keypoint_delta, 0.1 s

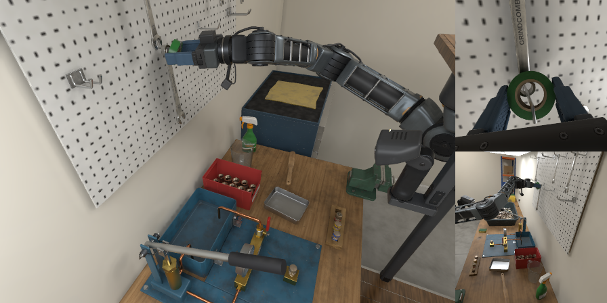R -141 206 679, -98 8 20, -19 11 -98, 61. Camera 917, -1 62 78, 100 2 0

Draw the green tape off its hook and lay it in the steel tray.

R495499516487504463508509481
